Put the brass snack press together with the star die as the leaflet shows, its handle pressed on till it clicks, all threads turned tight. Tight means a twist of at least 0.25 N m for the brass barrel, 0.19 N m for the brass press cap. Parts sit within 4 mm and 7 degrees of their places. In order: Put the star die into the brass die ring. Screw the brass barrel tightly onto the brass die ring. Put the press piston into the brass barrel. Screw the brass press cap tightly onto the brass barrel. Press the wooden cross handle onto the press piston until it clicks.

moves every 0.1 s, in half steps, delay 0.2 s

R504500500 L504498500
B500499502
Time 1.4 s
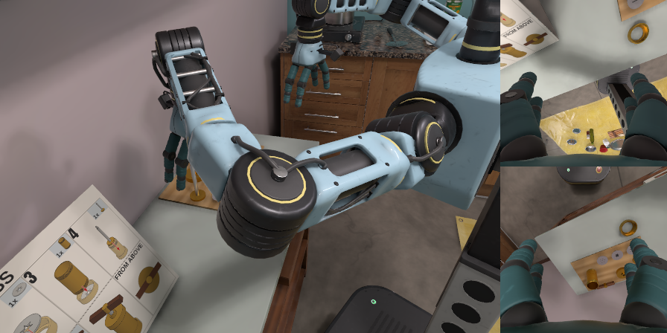C537 R533599457500600500432500426112t519434631i519566631m481566631r481434631e598554496 L471599381500600500568500574112t519566631i519434631m481434631r481566631e502565314

B500498509
R503498501 B501495518
B501493527
B502490536
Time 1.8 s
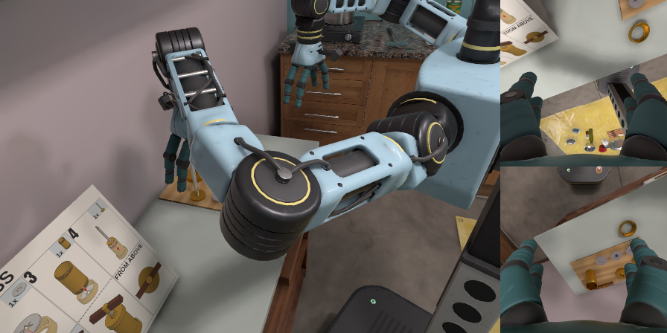C537 R532599456500600500434500425112t519434631i519566631m481566631r481434631e596554496 L472599378500600500566500575112t519566631i519434631m481434631r481566631e505565312

B502488544
B502486552
B503485558
B504483564
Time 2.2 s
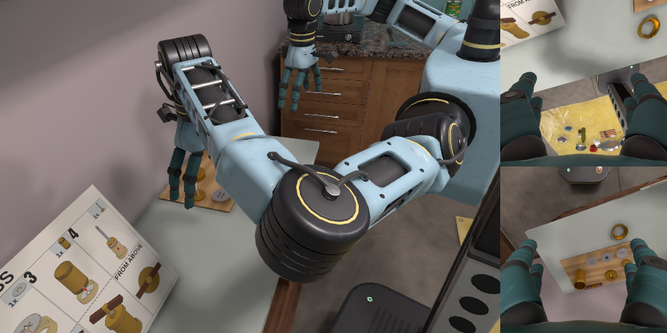C537 R526599450500600500444500417112t519434631i519566631m481566631r481434631e585554498 L477599365500600500556500583112t519566631i519434631m481434631r481566631e517565304

B504481570
B504480575
B504480579
B504479581
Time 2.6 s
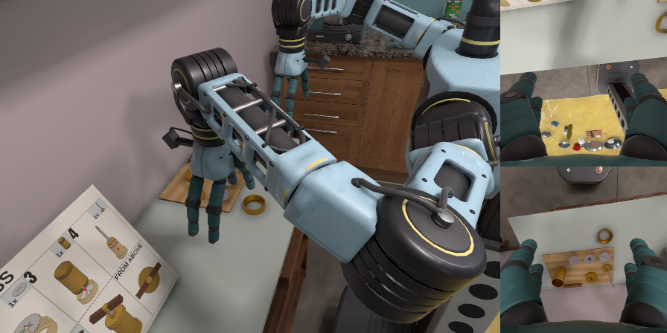C537 R519599439500600500463500407112t519434631i519566631m481566631r481434631e567554498 L488599346500600500537500593112t519566631i519434631m481434631r481566631e540565294

B504478583
B505478583
L502498502 B505478583
B504478581
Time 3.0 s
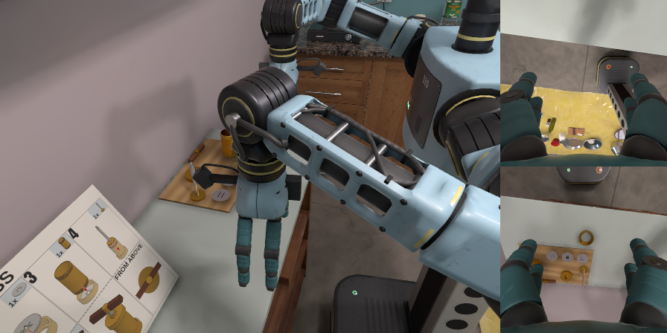C537 R514599424500600500486500401112t519434631i519566631m481566631r481434631e545554493 L506599326500600500514500599112t519566631i519434631m481434631r481566631e569565288

B504479579
B504480575
B504481571
B503483566
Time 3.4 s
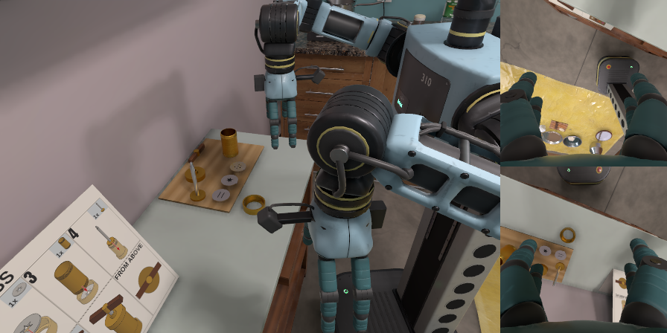C537 R512599409500600500510500400112t519434631i519566631m481566631r481434631e527554483 L528599311500600500490500600112t519566631i519434631m481434631r481566631e598565290

B503485560
B503486553
B502488545
B502490537
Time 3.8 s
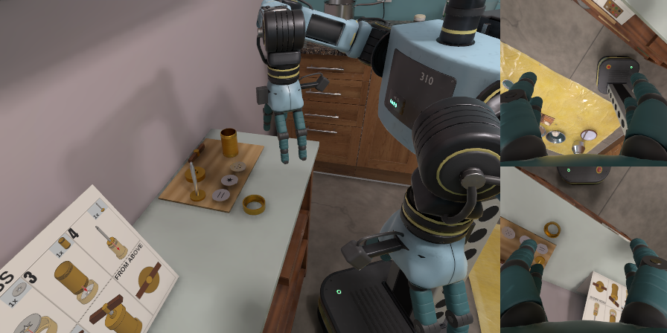C537 R513599397500600500528500404112t519434631i519566631m481566631r481434631e514554473 L546599304500600500472500596112t519566631i519434631m481434631r481566631e619565296

B501492528
B501495520
B500497511
hold
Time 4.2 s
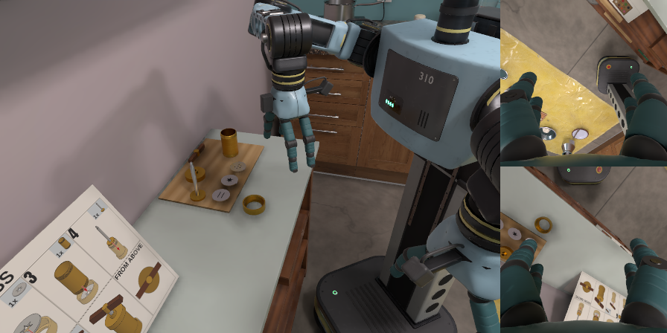C537 R514599391500600500536500407112t519434631i519566631m481566631r481434631e509554467 L555599302500600500464500593112t519566631i519434631m481434631r481566631e629565300

hold
hold
E492499
E470496
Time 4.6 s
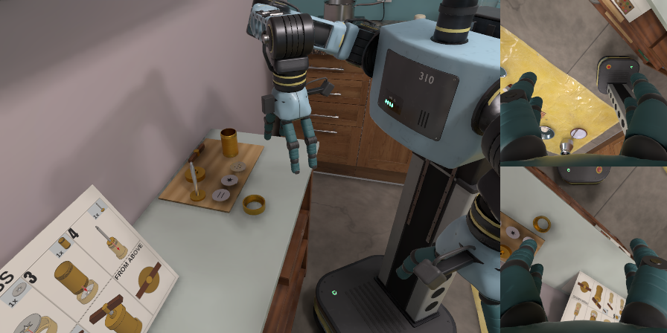C537 R515599391500600500537500407112t519434631i519566631m481566631r481434631e509554466 L556599302500600500463500593112t519566631i519434631m481434631r481566631e630565301

E437492
E404487
E378484
E365482
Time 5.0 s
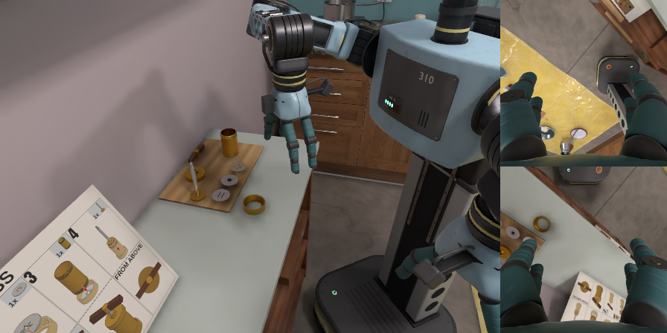C537 R515599391500600500537500407112t519434631i519566631m481566631r481434631e509554467 L556599302500600500463500593112t519566631i519434631m481434631r481566631e630565301

E367482
E385484
E417489
hold
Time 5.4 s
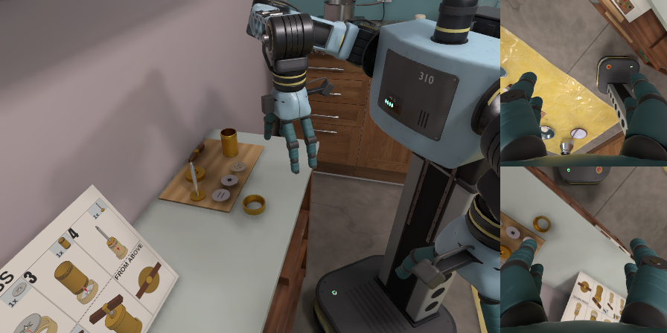C537 R515599391500600500537500407112t519434631i519566631m481566631r481434631e509554467 L556599302500600500463500593112t519566631i519434631m481434631r481566631e630565301

hold
hold
hold
hold
